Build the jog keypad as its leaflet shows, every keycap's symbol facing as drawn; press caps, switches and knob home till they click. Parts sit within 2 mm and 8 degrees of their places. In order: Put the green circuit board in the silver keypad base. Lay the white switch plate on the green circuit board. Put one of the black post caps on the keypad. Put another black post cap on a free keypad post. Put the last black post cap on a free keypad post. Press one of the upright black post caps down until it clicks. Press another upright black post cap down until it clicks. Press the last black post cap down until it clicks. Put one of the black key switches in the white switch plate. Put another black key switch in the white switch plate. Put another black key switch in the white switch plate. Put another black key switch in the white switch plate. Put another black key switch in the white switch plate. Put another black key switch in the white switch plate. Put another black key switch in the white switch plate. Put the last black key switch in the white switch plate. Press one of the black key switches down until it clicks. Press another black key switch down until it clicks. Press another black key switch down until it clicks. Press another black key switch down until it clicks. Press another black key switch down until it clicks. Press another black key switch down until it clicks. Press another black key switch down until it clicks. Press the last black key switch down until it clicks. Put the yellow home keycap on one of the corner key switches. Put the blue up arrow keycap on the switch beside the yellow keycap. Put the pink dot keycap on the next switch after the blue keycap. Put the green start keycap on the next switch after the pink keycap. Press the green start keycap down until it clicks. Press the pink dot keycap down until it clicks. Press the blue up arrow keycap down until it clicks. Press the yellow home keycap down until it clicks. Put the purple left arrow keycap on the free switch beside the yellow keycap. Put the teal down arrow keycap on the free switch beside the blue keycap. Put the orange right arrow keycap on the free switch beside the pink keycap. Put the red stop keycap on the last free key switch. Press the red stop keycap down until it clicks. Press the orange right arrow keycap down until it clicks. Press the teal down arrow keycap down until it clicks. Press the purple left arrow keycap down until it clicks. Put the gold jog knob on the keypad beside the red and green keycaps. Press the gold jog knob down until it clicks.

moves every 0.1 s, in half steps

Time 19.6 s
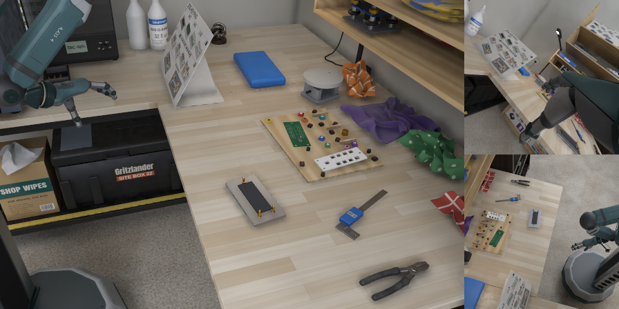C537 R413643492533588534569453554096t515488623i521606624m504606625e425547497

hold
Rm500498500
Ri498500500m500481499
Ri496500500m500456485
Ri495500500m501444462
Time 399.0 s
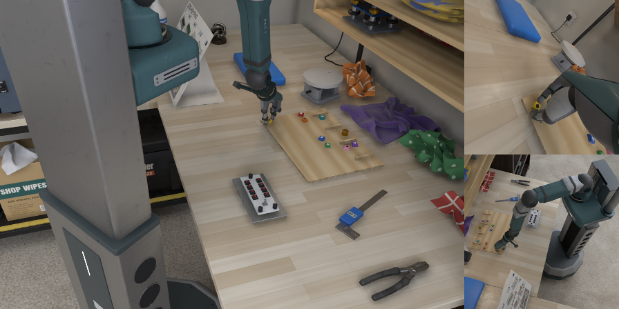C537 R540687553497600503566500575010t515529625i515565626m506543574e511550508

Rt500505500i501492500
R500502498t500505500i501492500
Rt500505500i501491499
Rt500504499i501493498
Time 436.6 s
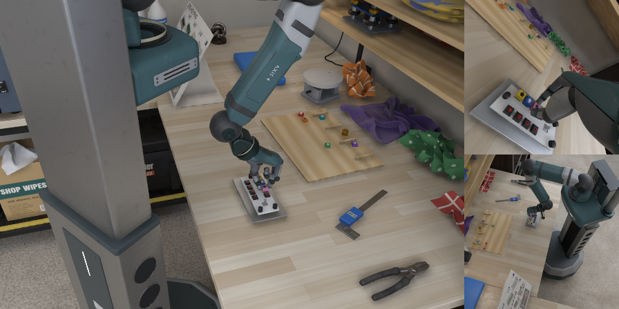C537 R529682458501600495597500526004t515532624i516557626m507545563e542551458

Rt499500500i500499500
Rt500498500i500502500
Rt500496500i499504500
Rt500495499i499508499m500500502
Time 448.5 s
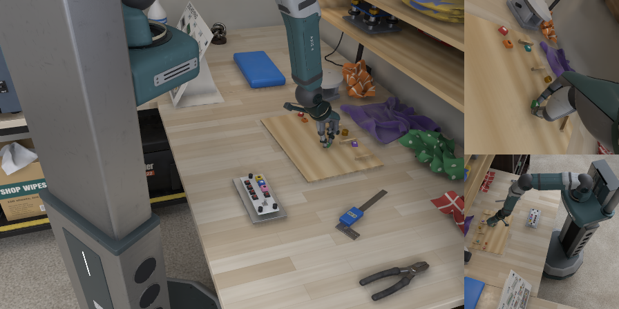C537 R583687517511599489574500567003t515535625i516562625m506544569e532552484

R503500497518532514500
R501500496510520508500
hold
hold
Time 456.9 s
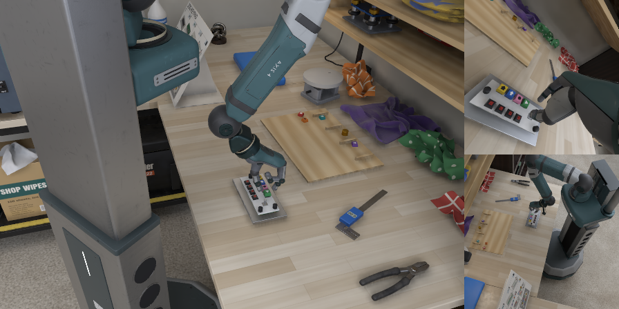C537 R529675449500600495599500513010t515528625i515565626m506543574e543545447

Rt500505500i501493500
Rt500505500i501494500
Rt499505500i500496500
Rt500505500
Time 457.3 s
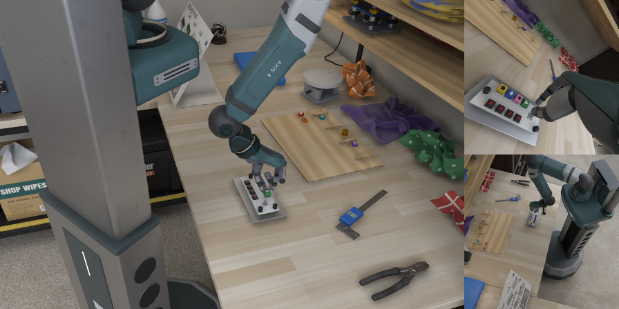C537 R529675449500600495599500513001t516534625i516557626m506543574e543545447

R500502502t500504499i500494498
R502512516504502501500t500502500i500500499
R505522528508502500500
R503526522506502501500
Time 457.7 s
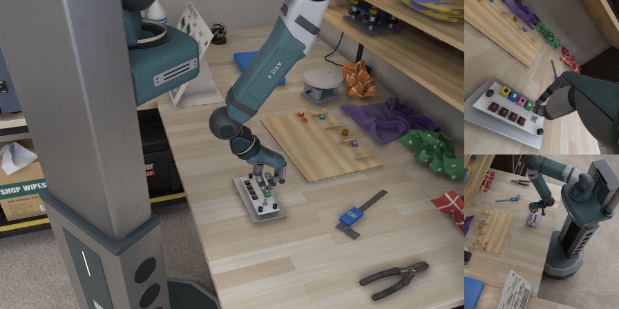C537 R529677452500600498599500512000t515538624i516554625m506543574e543547450

R502526510i500501501
R500520502
R500514500
R498516500
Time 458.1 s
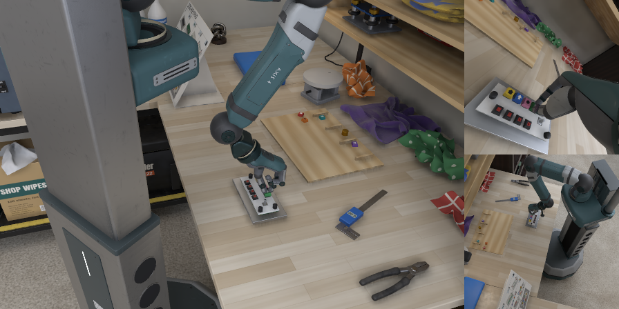C537 R530681453500600500599500512000t515538625i516555625m506543574e543550451

R498518500
R500518500
Ri499502500
hold
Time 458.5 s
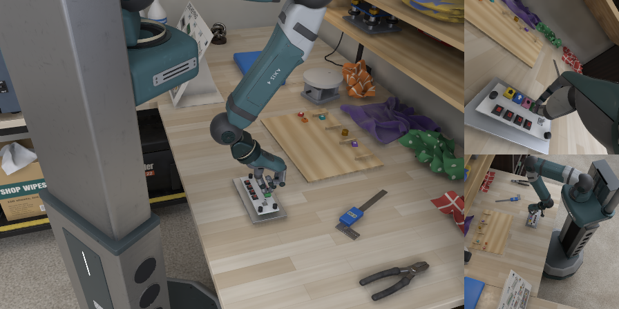C537 R530681453501600500599499512000t515538625i516554625m506543574e543550451

hold
Ri499503501
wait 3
R498514500
R498498500t501500499i499503501
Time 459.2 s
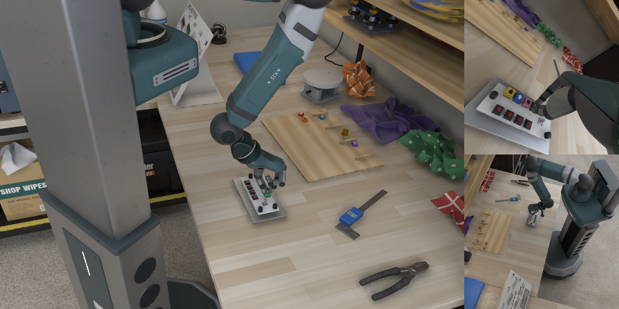C537 R530681453500600500599500512000t515538624i516555625m506543574e543550451

R499484502
R495482520500492500500
R490490533500486500500i500499500
R491508529500488500500t499500501
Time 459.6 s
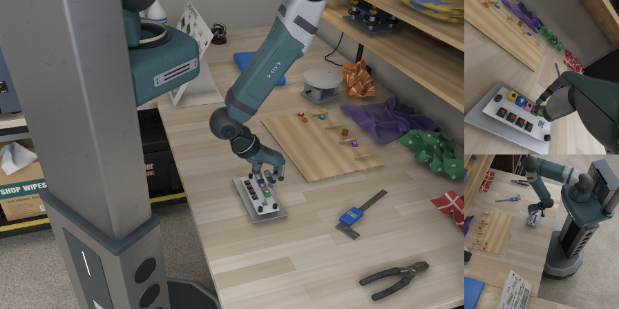C537 R529678457500600500599500517000t516538624i516557626m506543574e542548455

R495518514
R499518502
R500514500
R500516500
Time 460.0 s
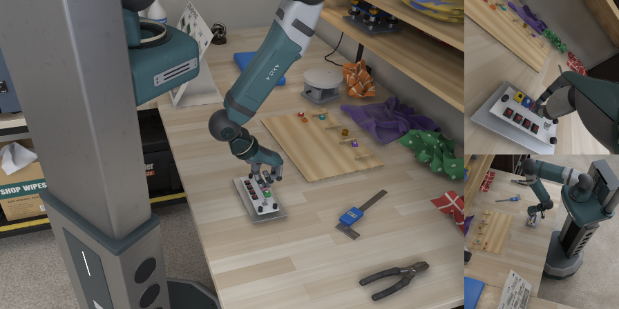C537 R528681458500600500598500519000t515538625i516556626m506543574e542550457

R500518500
hold
R500516500t501500500
hold
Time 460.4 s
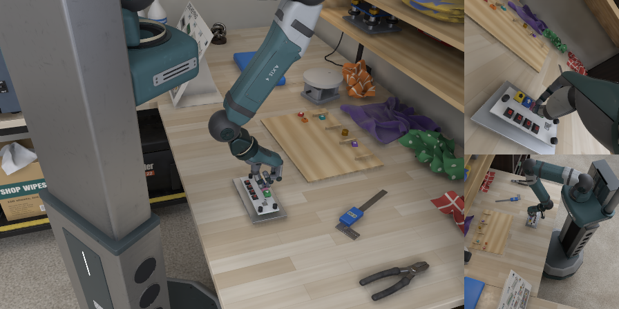C537 R528681458500600500598500519000t515538624i516556626m506543574e542551457

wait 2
R500512500i500500499
R500498500
R499482502
R494482518500492500500
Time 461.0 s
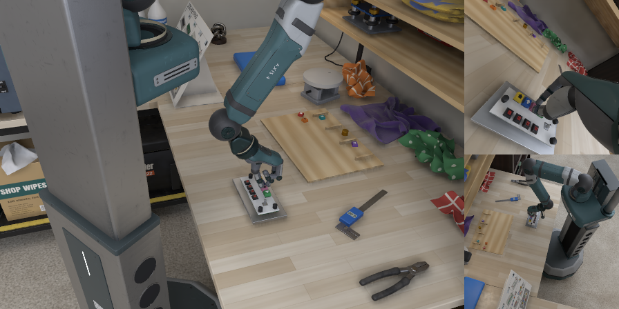C537 R528680458500600500598500519000t515538624i516555625m506543574e542549457

R490490533500486500500t500503499i500499500
R491508529500488500500t501507498i501495499m500500498
R497518513t500502499i500501500m500501500
R500518502t500504499i500497499m500500499
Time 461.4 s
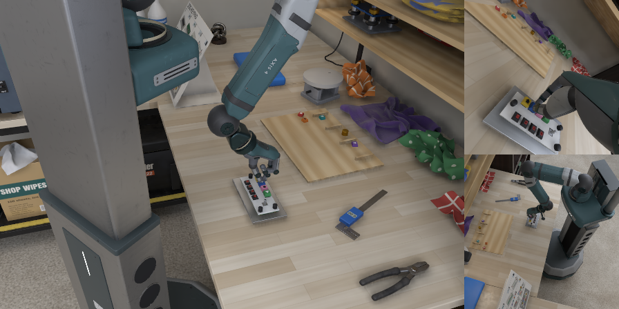C537 R527680463500600500597500526000t516541624i517554625m506543573e541550463

R500514500t499497501i499502501m500500501
R499516502i499503501
R500518500t500503499i500498499m500500499
R500518500t501505498i501496498m500500497
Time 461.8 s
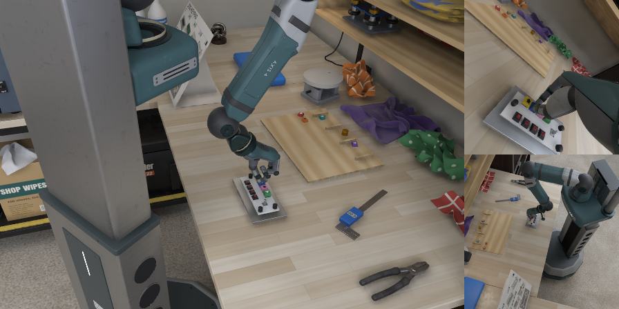C537 R527681463500600500597499526000t515540624i516554624m506543574e541551463

Rt501506498i501495498
Rt501507498i501494498m500500497
Rt501508497i501493498m500500497
Rt501510497i501492497m500500497
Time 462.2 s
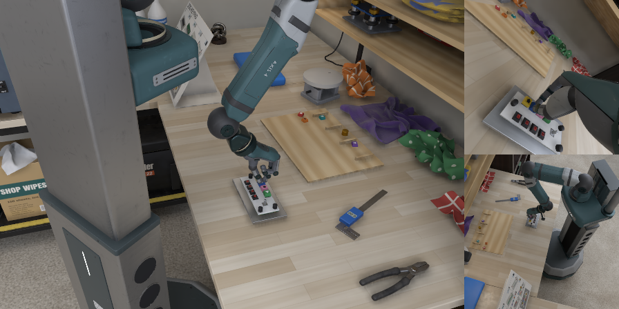C537 R527681463500600500597500526000t515540624i517554624m506544571e541551463

Ri501491497m500500497
R498514500t501512496i502490496m500500497
R498500500
R499484502500498500500t501511496i502491496m500500497
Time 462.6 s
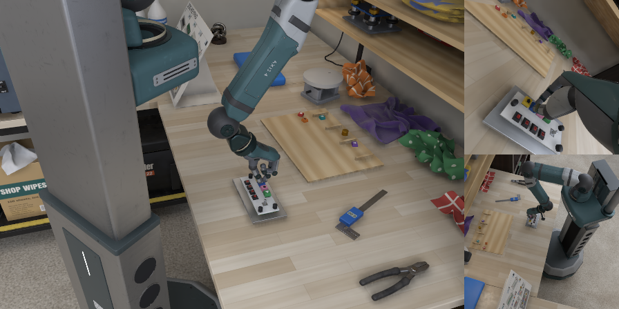C537 R527681463500600500597500526000t515541624i517554624m506544567e541550463

R495482520500492500500t501509497i501492497m500500497
R490490535500486500500t501507498i501495498
R491508529500488500500t501507497i501494498m500501498
R495518514i501494498
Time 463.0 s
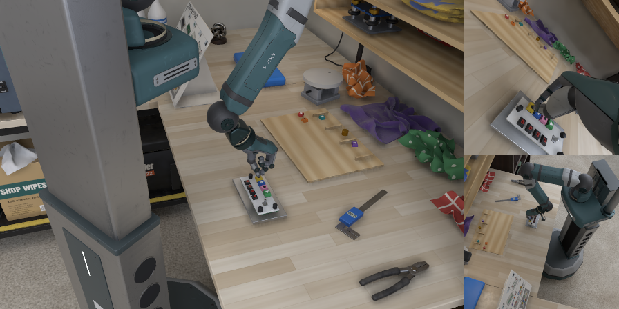C537 R525679468500600500595500532000t515542623i517553624m506544564e539548469

R499518502t501507498
R500514500t500506498
R500518500t501508498
R501520498t501507498
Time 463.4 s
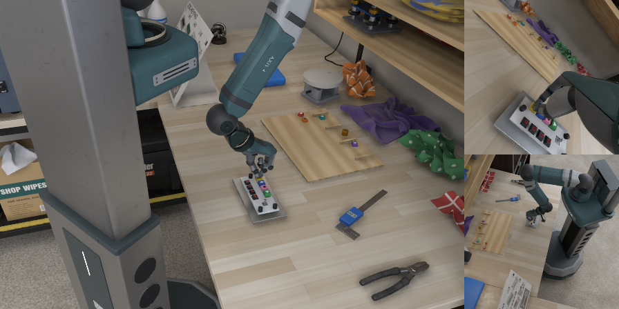C537 R525681469501600500594499533000t515542623i517552624m506545563e539550469

R501520498
Rt500506498i500495499
Ri500496499
Rt500505498
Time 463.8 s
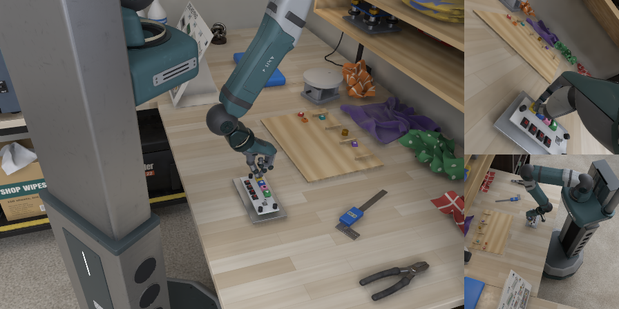C537 R525681469501600501594499533000t515542623i517552624m506545563e539550469

Rt501504499i501498499
R501518498t500503499i500499499
R501504498t500499500i499503500m500500502
R502490500t500490501i499511502m500499504
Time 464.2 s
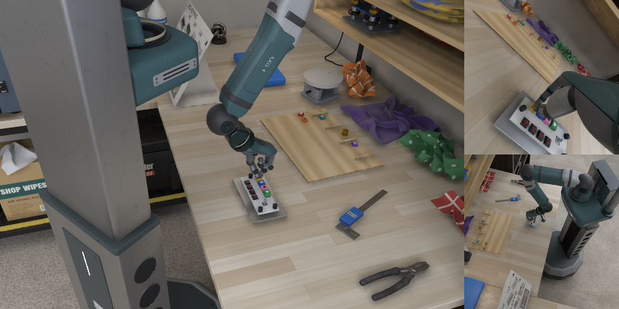C537 R525680469500600500594500533000t515542623i517553624m506545563e539550469

R514476505t500484501i499515501m500499510
R530468515502502501500t500485501i499513501m500499508
R564478536506504501500
R593492553509506502500m500500502
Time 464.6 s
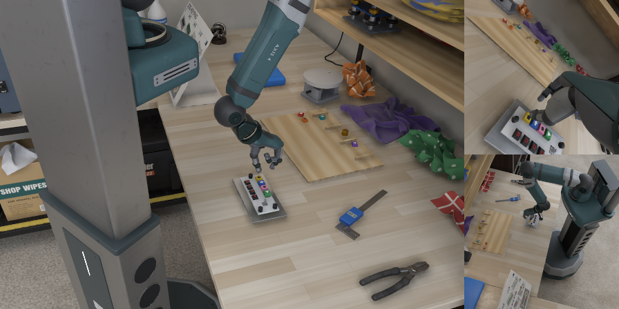C537 R532676472500600502595500532014t515526624i516567625m506544572e538542470

R610500564511508501500m500500502
R613500565511508501500
R613500565511510501500
R615502564511510501500
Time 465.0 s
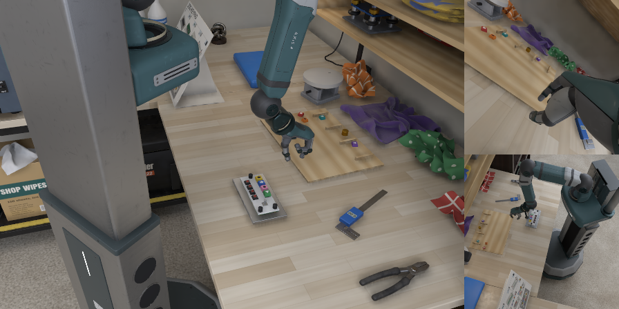C537 R555676485499600509597499526016t515525624i515568625m506543574e537537473

R613502565511510501500
R613502565511510501500
R610502564511510501500
R612504563511512501500
